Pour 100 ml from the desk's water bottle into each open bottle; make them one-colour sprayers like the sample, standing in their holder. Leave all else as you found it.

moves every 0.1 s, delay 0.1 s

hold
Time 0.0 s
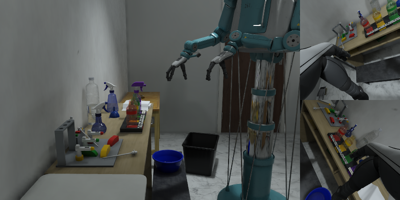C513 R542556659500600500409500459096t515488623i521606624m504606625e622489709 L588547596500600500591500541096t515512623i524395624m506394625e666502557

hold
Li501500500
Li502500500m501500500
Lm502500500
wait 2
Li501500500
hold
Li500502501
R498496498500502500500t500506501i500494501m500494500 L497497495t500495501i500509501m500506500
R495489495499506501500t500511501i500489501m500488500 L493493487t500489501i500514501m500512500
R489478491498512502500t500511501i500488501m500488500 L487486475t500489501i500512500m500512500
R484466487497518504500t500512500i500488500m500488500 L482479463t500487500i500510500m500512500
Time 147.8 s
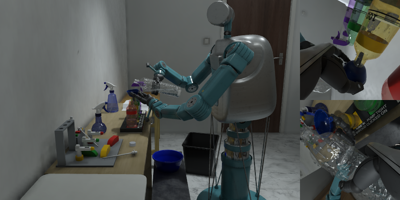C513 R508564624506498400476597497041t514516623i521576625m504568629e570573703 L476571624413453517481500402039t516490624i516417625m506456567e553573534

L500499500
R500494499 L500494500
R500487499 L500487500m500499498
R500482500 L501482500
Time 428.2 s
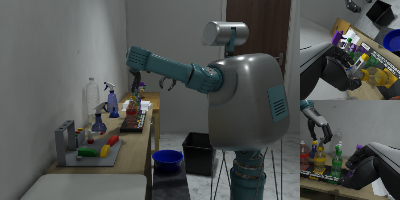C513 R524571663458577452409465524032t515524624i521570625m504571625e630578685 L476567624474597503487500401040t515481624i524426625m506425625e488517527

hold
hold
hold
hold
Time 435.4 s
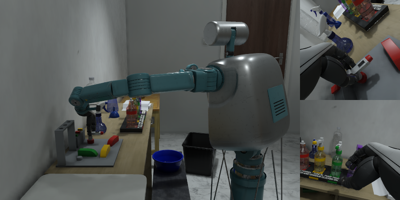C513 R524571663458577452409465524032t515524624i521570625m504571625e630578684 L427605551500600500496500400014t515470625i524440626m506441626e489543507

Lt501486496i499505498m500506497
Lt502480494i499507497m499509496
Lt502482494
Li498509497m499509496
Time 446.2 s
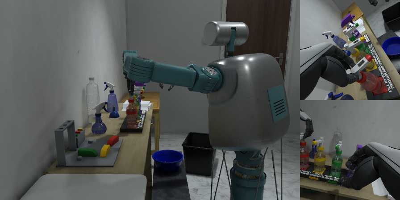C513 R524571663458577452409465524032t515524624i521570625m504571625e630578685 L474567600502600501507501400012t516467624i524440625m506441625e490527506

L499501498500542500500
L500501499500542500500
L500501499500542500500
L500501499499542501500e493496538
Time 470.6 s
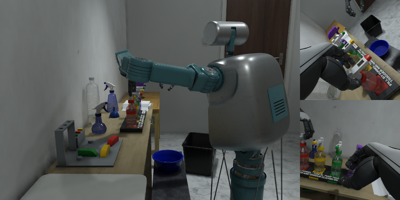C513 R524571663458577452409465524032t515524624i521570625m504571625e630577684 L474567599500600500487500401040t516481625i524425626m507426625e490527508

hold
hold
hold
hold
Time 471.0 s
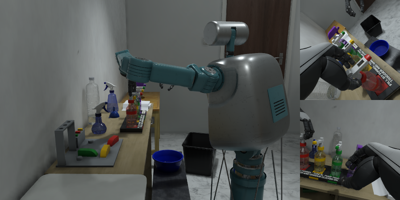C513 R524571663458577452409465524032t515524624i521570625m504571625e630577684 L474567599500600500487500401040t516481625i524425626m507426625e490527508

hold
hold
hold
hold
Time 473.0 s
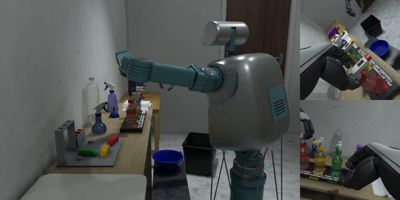C513 R524571663458577452409465524032t515524624i521570625m504571625e630577684 L474567599500600500487500401040t516481625i524425626m507426625e490527508

hold
hold
hold
hold
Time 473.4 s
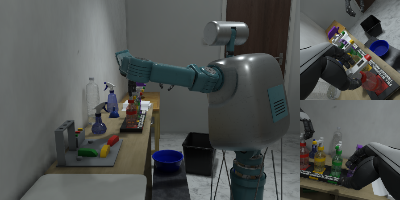C513 R524571663458577452409465524032t515524624i521570625m504571625e630577684 L474567599500600500487500401040t516481625i524425626m507426625e490527508

hold
hold
hold
hold
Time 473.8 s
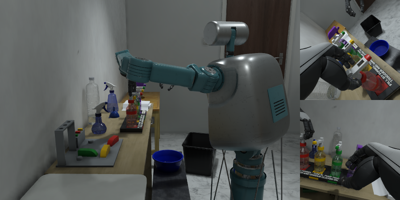C513 R524571663458577452409465524032t515524624i521570625m504571625e630577684 L474567599500600500487500401040t516481625i524425626m507426625e490527508

hold
hold
hold
hold
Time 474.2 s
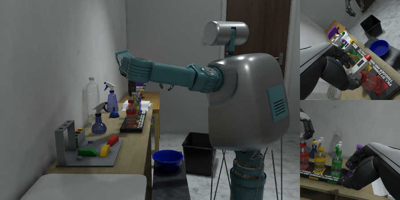C513 R524571663458577452409465524032t515524624i521570625m504571625e630577684 L474567599500600500487500401040t516481625i524425626m507426625e490527508

L500493500
L500485500
L500476500e502488503
L500472500
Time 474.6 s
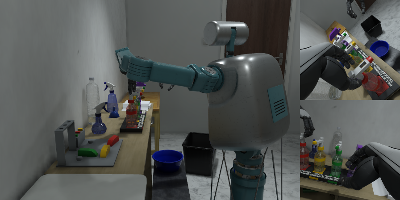C513 R524571663458577452409465524032t515524624i521570625m504571625e630578684 L474562599500600500487500401040t516481625i524425626m507426625e490525509

L500474500
L500482500
L500491500
L500497500
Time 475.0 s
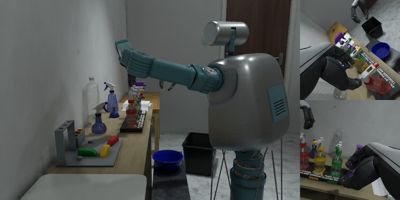C513 R524571663458577452409465524032t515524624i521570625m504571625e630578684 L474554599500600500487500401040t516481625i524425626m507426625e490522510

hold
hold
hold
hold
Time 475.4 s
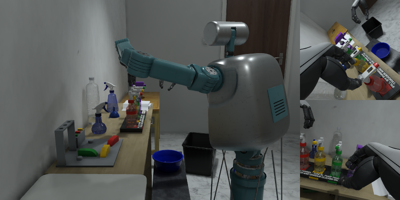C513 R524571663458577452409465524032t515524624i521570625m504571625e630578684 L474554599500600500487500401040t516481625i524425626m507426625e490522510

Lt499503501i499496501m499504498
Lt499513501i497486501m498517487
Lt500523500i494476500m499529467
Lt500526498i493476498m500524458
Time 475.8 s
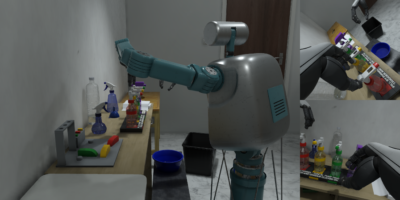C513 R524571663458577452409465524032t515524624i521570625m504571625e630578684 L474554599500600500487500401050t515492626i521411627m505444611e490522510

Lt500520497i494483496m501512465
Lm501503485
Lm501502493
Lm500500496
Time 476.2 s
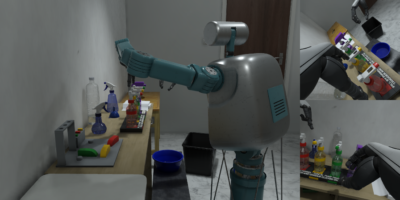C513 R524571663458577452409465524032t515524624i521570625m504571625e630578684 L474554599500600500487500401069t515512623i515398625m506457578e490522510

Li500496499
hold
hold
hold
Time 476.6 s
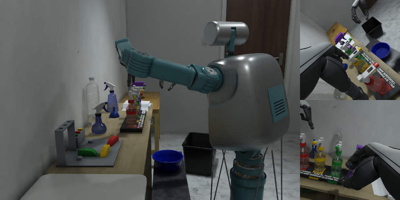C513 R524571663458577452409465524032t515524624i521570625m504571625e630578684 L474554599500600500487500401072t515512623i515395624m506456574e490522510

hold
hold
hold
hold
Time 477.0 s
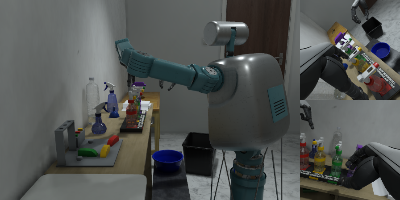C513 R524571663458577452409465524032t515524624i521570625m504571625e630578684 L474554599500600500487500401072t515512623i515394624m506456574e490522510

hold
hold
hold
hold
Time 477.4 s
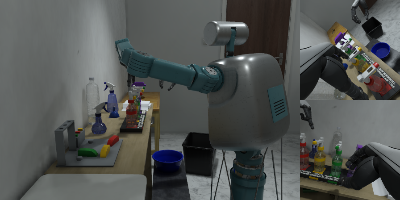C513 R524571663458577452409465524032t515524624i521570625m504571625e630578684 L474554599500600500487500401072t515512623i515394624m506456574e490522510

hold
hold
hold
hold
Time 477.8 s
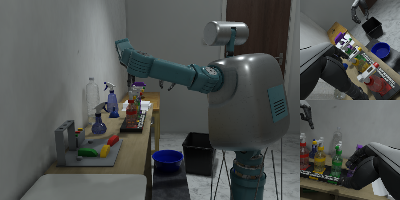C513 R524571663458577452409465524032t515524624i521570625m504571625e630578684 L474554599500600500487500401072t515512623i515394624m506456574e490522510

hold
hold
hold
hold
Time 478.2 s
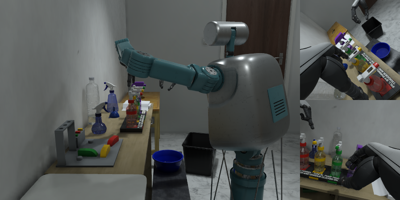C513 R524571663458577452409465524032t515524624i521570625m504571625e630578684 L474554599500600500487500401072t515512623i515394624m506456574e490522510

hold
hold
hold
hold
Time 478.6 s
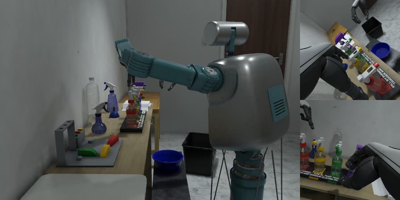C513 R524571663458577452409465524032t515524624i521570625m504571625e630578684 L474554599500600500487500401072t515512623i515394624m506456574e490522510

hold
hold
hold
hold
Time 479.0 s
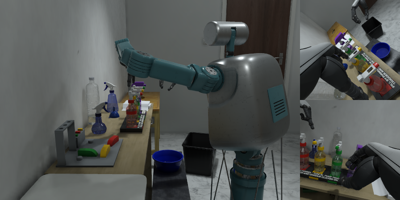C513 R524571663458577452409465524032t515524624i521570625m504571625e630578684 L474554599500600500487500401072t515512623i515394624m506456574e490522510

hold
hold
hold
L493501496499496499500t501491501i500504501
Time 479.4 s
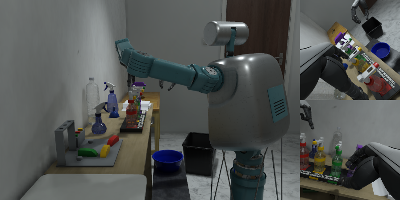C513 R524571663458577452409465524032t515524624i521570625m504571625e630578684 L474554599500600500487500401072t515512623i515394624m506456574e490522510

L484503491498492499500t500485502i499510502
L471506484498485499500t500484501i500513501
L461509478497480498500t500487500i500514500
L451512472497474497500t500489500i500511500
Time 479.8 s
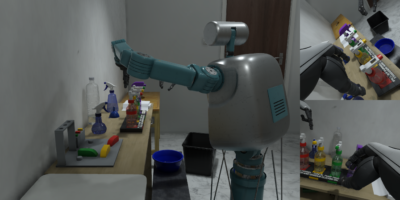C513 R524571663458577452409465524032t515524624i521570625m504571625e630578684 L464556593502600497506497400048t515495625i515409625m506456574e491524507

L446514468497471498500t500488500i500512500e503503490
L445516466497469499500t500486500i500513500
L446517464497468499500t500490500i500512500
L448521462497467499500t500497500i500504500
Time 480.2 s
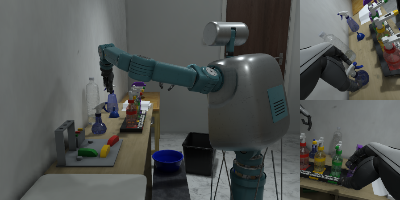C513 R524571663458577452409465524032t515524624i521570625m504571625e630578685 L442562578507600495548492413026t515481625i515424625m506456574e492526504

L450524460498466500500t501485497i502516497m500500498
L455527458498465502500t500499500i500503500m501500500
L460531456499464503500t501491498i501511498m500500499
L466534455499464504500t500506501i499495501m500500501
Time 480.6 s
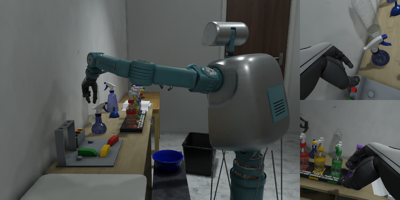C513 R524571663458577452409465524032t515524624i521570625m504571625e630578685 L423573560509600497584491447015t516474624i516432625m506456573e493531500

L472536456500466505500
L479533461500470506500t499506501
L485529468500476505500
L490521477500483504500
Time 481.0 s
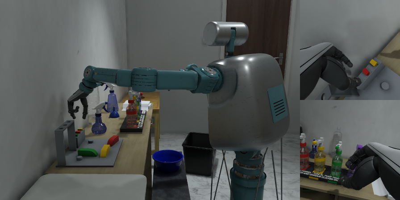C513 R524571663458577452409465524032t515524624i521570625m504571625e630578685 L414587543503600500599497487021t515479624i516428625m506456574e495536495

L494514485500489503500
L497506493
L499502498
hold
